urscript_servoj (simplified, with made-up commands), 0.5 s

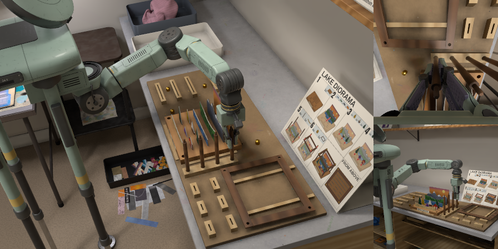R joints -6 108 87 93 72 92 11, 619 -359 124, 0 0 -100, -99 14 0, 11. Torso joints 617. Base. Camera 117 -1370 1126, 25 73 -63, 92 -39 -9
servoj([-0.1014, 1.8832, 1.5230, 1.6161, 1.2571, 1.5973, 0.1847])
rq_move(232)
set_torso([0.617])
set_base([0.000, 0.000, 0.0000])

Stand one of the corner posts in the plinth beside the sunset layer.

servoj([-0.0988, 1.8993, 1.5069, 1.6000, 1.2408, 1.6176, 0.1918])
rq_move(255)
set_base([0.000, 0.000, 0.0001])
